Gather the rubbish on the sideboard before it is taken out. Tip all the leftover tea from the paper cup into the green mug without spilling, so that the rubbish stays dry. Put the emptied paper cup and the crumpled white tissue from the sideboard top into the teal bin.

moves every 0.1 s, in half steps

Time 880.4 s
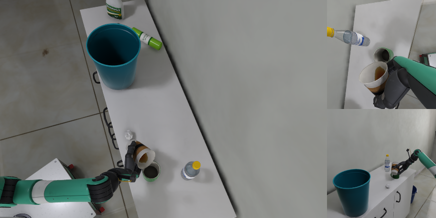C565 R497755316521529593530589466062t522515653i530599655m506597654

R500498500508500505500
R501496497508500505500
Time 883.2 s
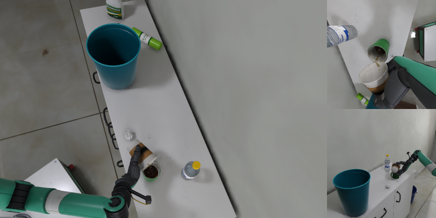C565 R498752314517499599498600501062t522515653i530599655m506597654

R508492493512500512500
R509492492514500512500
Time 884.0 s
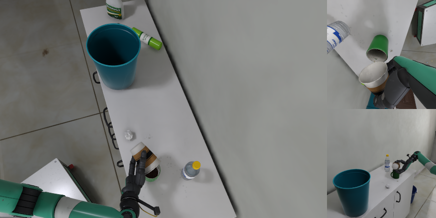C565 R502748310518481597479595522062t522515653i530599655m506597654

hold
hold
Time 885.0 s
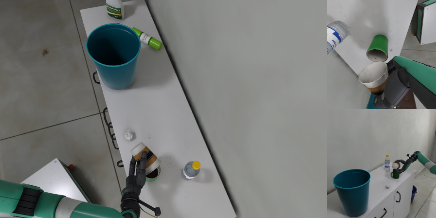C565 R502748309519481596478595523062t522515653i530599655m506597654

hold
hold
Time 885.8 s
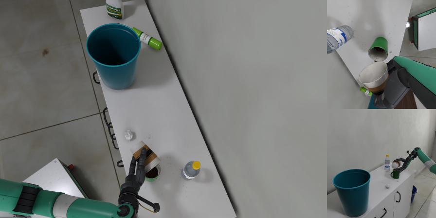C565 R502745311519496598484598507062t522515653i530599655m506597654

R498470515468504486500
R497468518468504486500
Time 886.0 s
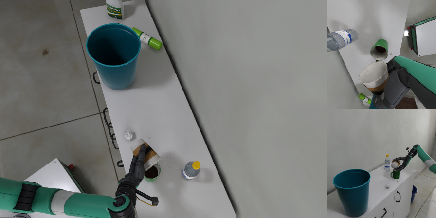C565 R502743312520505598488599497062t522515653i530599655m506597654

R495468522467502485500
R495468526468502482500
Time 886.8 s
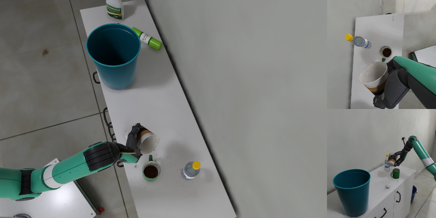C565 R499729326531545584515585449062t522515653i530599655m506597654

R483464557472496477500
R481464561474494476500
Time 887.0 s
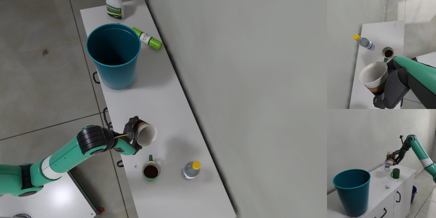C565 R497726332534551579523577440062t522515653i530599655m506597654

R477466563475492478500
R475464567473490479500
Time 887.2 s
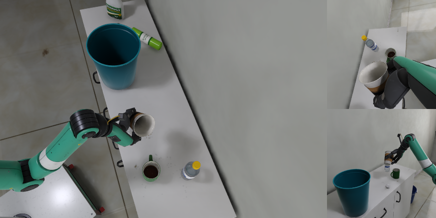C565 R495722339537556574531568433062t522515653i530599655m506597654

R475462571473488479500
R475460574475488478500
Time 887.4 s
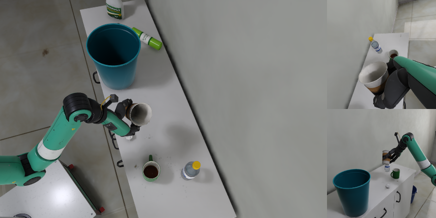C565 R492718347538561570539557428062t522515653i530599655m506597654

R471462576475486478500
R470460581474484481500
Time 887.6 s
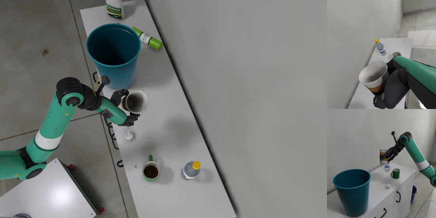C565 R489714355540564565548546425062t522515653i530599655m506597654

R467460585475482482500
R465462589475480485500
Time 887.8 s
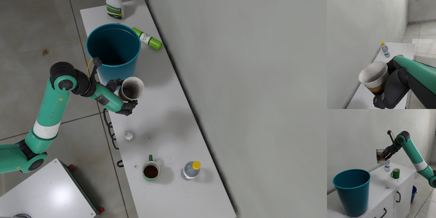C565 R485709364541568561555535424062t522515653i530599655m506597654

R464464592476478487500
R464466595475478489500
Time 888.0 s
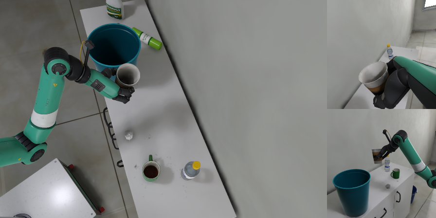C565 R482707371540571558561527425062t522515653i530599655m506597654

R462472596476476491500
R463476597475474494500
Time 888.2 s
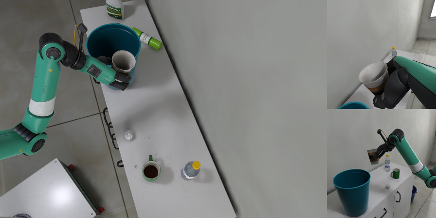C565 R477703384537576553570515430062t522515653i530599655m506597654

R465484593475474497500
R466492591475474501500
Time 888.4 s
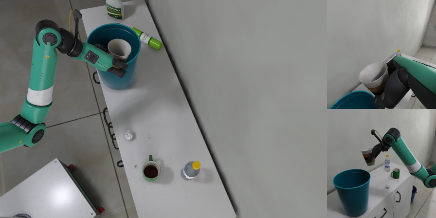C565 R474701392534580550575509434062t522515653i530599655m506597654

R469504584476474503500
R472512578476476503500
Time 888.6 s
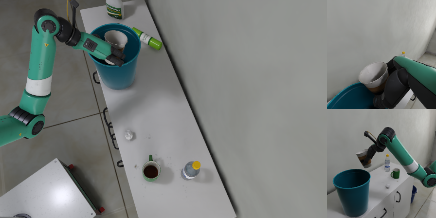C565 R469701404528586543582502443062t522515653i530599655m506597654

R477518566477478505500
R484518552483482506500
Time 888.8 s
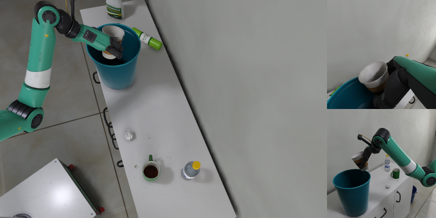C565 R467703410525589538586498449062t522515653i530599655m506597654

R492516533489488505500
R495512519493492504500
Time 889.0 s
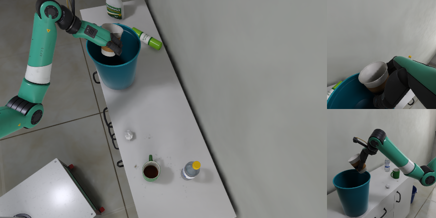C565 R465705415520592533589497454062t522515653i530599655m506597654

R498506508
hold
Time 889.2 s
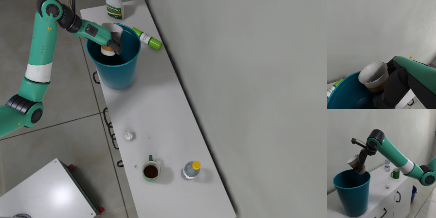C565 R465706417518593532590497456062t522515653i530599655m506597654

hold
hold
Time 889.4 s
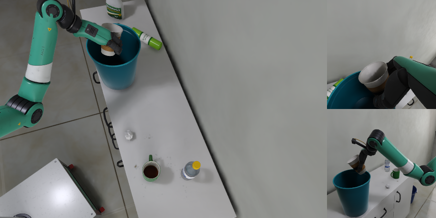C565 R465706416518593532590497456062t522515653i530599655m506597654

hold
hold
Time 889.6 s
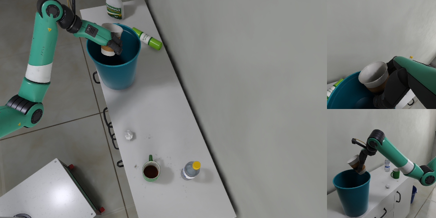C565 R465706416518593532590497456062t522515653i530599655m506597654

hold
hold
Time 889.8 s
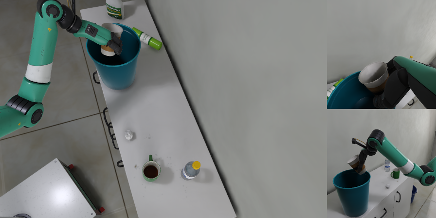C565 R465706416518593532590497456062t522515653i530599655m506597654

hold
R499504505497498499500
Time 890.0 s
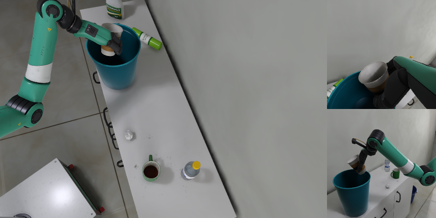C565 R465706416518593532590497456062t522515653i530599655m506597654

R496508512494494501500
R495518522489490505500
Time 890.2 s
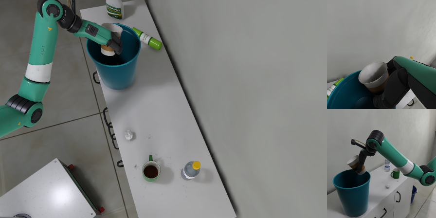C565 R464707418517594530591497458062t522515653i530599655m506597654

R494530529485488507500
R495546534479484508500
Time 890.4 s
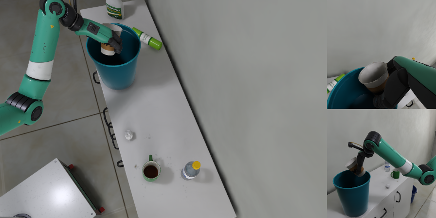C565 R464711421514596525593497462062t522515653i530599655m506597654

R496558533477480509500
R502570527477480512500
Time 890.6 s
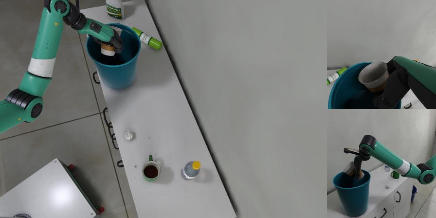C565 R463717424509598517595497470062t522515653i530599655m506597654

R505576523477480512500
R507584519478480513500
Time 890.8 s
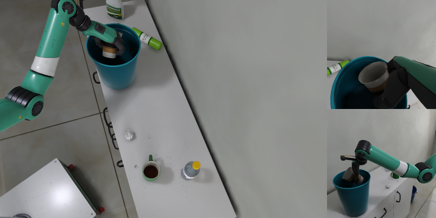C565 R463726426503600508597499477062t522515653i530599655m506597654

R508590516479480512500
R508586514481480511500
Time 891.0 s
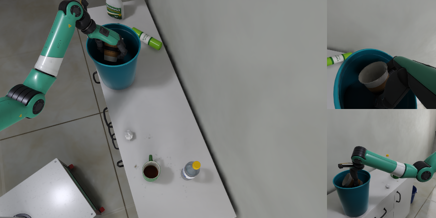C565 R464736428498600500599502484062t522515653i530599655m506597654

R505580511486482511500
R505572511489484509500
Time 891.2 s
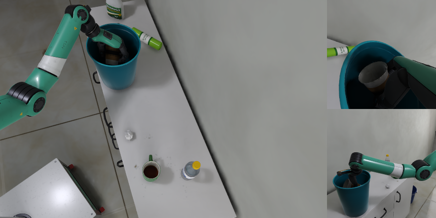C565 R464745429493600493599506491062t522515653i530599655m506597654

R503562510492486507500
R501546506496490505500
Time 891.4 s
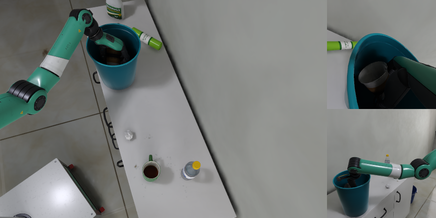C565 R464752430491599488600509496062t522515653i530599655m506597654

R500528504498494501500
R499512503500496500500
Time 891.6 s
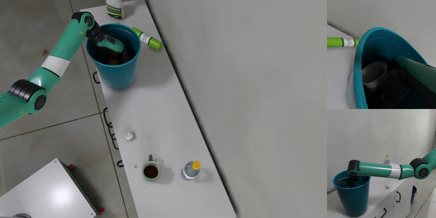C565 R464755430490599487600510498062t522515653i530599655m506597654

hold
hold
